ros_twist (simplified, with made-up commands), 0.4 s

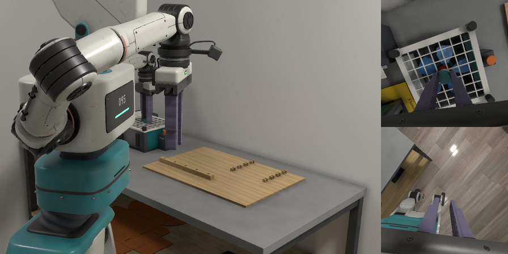R 329 -176 1189, 0 0 -100, 0 -100 0, 26. L -42 810 957, 0 2 -100, 75 -66 -1, 29. Base. Camera 589 -1196 1521, -21 94 -27, 98 22 2

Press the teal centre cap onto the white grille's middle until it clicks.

right_twist: {linear: {x: 0.000, y: 0.000, z: 0.000}, angular: {x: 0.00, y: 0.00, z: 0.00}}
right_gripper: {position: 0.026}
left_twist: {linear: {x: 0.000, y: 0.000, z: -0.009}, angular: {x: 0.00, y: -0.01, z: 0.00}}
left_gripper: {position: 0.001}
cmd_vel: {linear: {x: 0.000, y: 0.000}, angular: {z: 0.000}}
